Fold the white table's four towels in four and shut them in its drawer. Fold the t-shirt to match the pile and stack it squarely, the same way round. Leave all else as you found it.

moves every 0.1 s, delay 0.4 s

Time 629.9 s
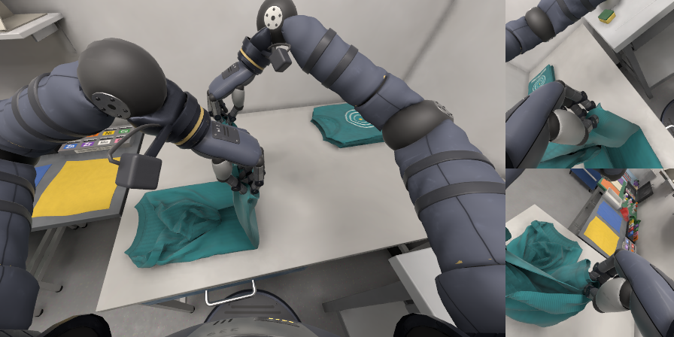C551 R487573343499600500402499480000t515551620i522559627m503557626r487549622l473551609e574554316 L497573296500600500402500480000t521450619i525438626m505447623r488448622l473446609e399555300 E500550

R501499500 B500500501
L501500499 B500500502
R501500500 B500500504
R502500500500501500500 L501499500500501500500 B500500506
R503500500 L502499500 B500500508
R504500500500501500500 L503500500500501500500 B500500509
R506500501500501500500 L504500500500501500500 B500500510
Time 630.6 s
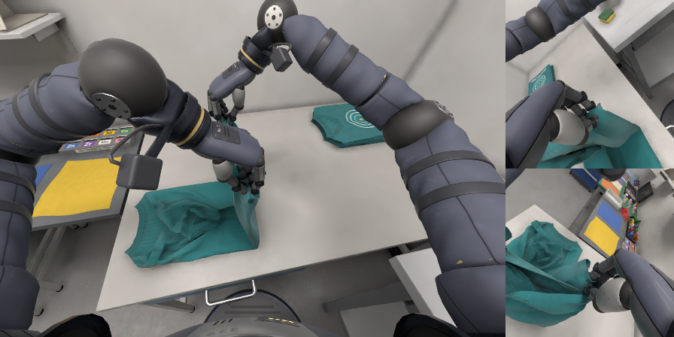C551 R487572343499600500402499480000t515551620i522559627m503557626r487549622l473551609e574554316 L497573296500600500402500480000t521450619i525438626m505447623r488448622l473446609e400555300 E500550

R508499501500502500500 L505500500500502500500 B500500511
R509500500500502500500 L506500500500502500500 B500500513
R510500500500502500500 L506500500500502500500 B500500514
R511500501500502500500 L506499500500502500500 B500500516
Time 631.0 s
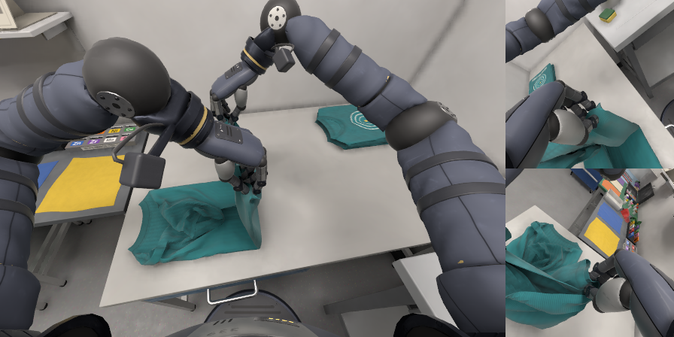C551 R489573343499600500402499481000t515551620i522559627m503557626r487549622l473551609e576555316 L498573296500600500402500481000t521450619i525438626m505447623r488448622l473446609e401555301 E500550

R512499501500503500500 L507499500500503500500 B500500517
R513499501500503500500 L508500500500503500500 B500500518
R514499500500503500500 L509500500500503500500 B500500518
R516500500500503500500 L510500499500504500500 B500500519
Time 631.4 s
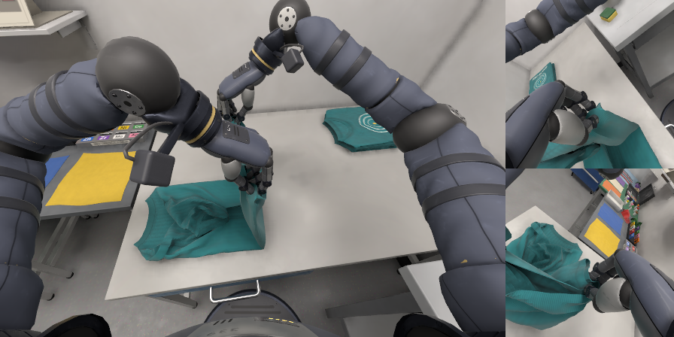C551 R493573344499600500401499484000t515551620i522559627m503557626r487549622l473551609e580555315 L501573296500600500401500484000t521450619i525438626m505447623r488448622l473446609e403555303 E500550

R517500500500504500500 L511500499500504500500 B500500521
R517500500500504500500 L511500499500504500500 B500500522
R517500499500504500500e517499493 L510500499500504499500 B500500522
R518500499499504499500e516499493 L511500499500504499500 B500500522
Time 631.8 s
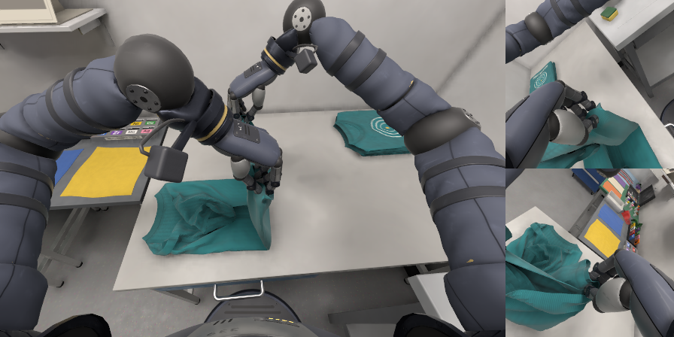C551 R499572344499600501401499489000t515551620i522559627m503557626r487549622l473551609e585556313 L504573296500600500401500489000t521450619i525438626m505447623r488448622l473446609e407555305 E500550

R519500499499504499500e517498492 L512500499500504500500 B500500523
R520500499500504500500e518499491 L513499498501504500500 B500500524
R520499498500504500500e518503490 L513499498500504500500 B500500524
R520499497500505500500e517504490 L512500498500505500500 B500500524
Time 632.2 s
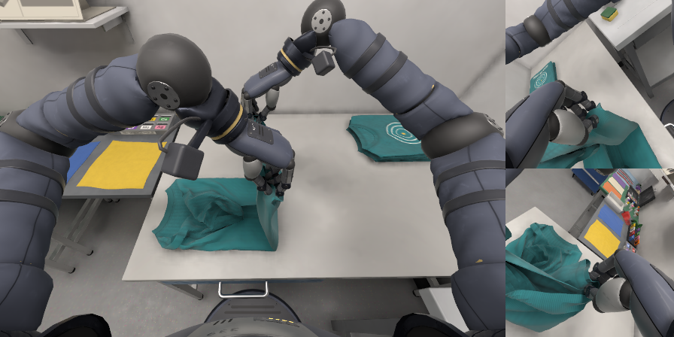C551 R507572344499600501400499495000t515551620i522559627m503557626r487549622l473551609e592556310 L509573296500600499400500495000t521450619i525438626m505447623r488448622l473446609e412555308 E500550

R520500497500505500500e518503489 L512500497500505500500 B500500524
R521500497500504500500e517502489 L513500497500504500500 B500500525
R521499497500504500500e516500489 L513500497500505500500 B500500525
R521500496500505500500 L513500497500505499500 B500500524
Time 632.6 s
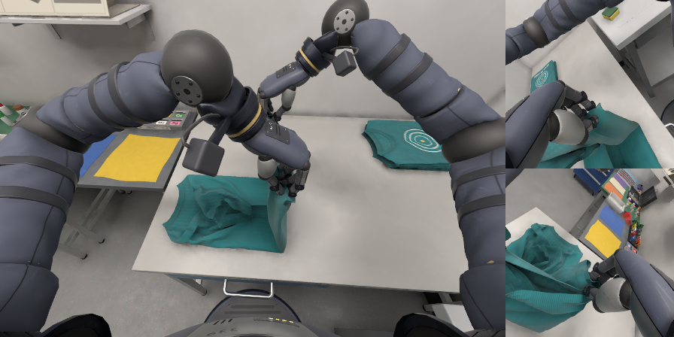C551 R515572344499600500400499502000t515551620i522559627m503557626r487549622l473551609e600557307 L515573295500600500400500502000t521450619i525438626m505447623r488448622l473446609e418555311 E500550

R521501496500505500500 L513500497500505500500i494528488 B500500523
R521500495500505500500 L513500496500505500500 B500500523
R520499495500505500500 L512500496500504500500 B500500523
R519499495500504500500 L511500496500504500500l500501500 B500500523
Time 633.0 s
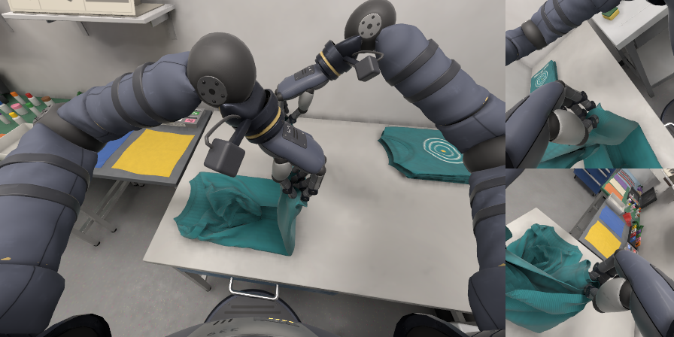C551 R524573342499600501400499509000t515551620i522559627m503557626r487549622l473551609e607558302 L520574294500600500400500509000t521450619i525438626m505447623r488448622l473446609e424555313 E500550

R519500495499504499500 L511499496500505500500t500472482 B500500522
R519500495499504499500 L511499496500505500500 B500500521
R518500494500504500500 L512500496500504500500m500507497 B500500520
R518500493500504500500 L511500496500504500500 B500500519
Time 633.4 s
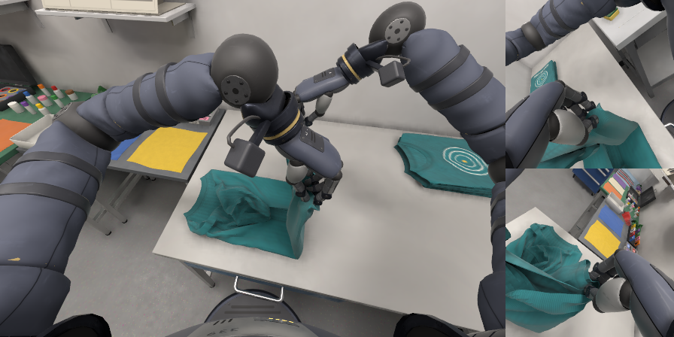C551 R534573341499600501401499516000t515551620i522559627m503557626r487549622l473551609e615559296 L526574293500600500401500516000t521450620i524438626m505448623r488448622l473446609e430555314 E500550

R517499494500504500500 L510500495500504499500i495529487r500501500 B500500518
R515499494500504500500 L509500495500504499500m500508496 B500500517
R514500494500504500500 L509500496500503500500 B500500516
R514500495500503500500 L508500496500503500500 B500500515
